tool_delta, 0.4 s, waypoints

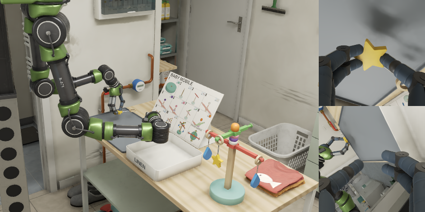R -43 814 1609, -33 60 72, -5 76 -65, 26, tips 0 -21 144, 12 23 146, -12 22 146. L -205 896 1965, 9 98 -19, 56 11 82, 24, tips 0 20 144, 12 -21 146, -12 -21 146. Base. Camera 964, 1 40 92, 100 -3 0

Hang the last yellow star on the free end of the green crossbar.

R541408603483472479501t500498501i500499500m500500501 L350457498528459521486t500494498i500505498m500505499 B500500500
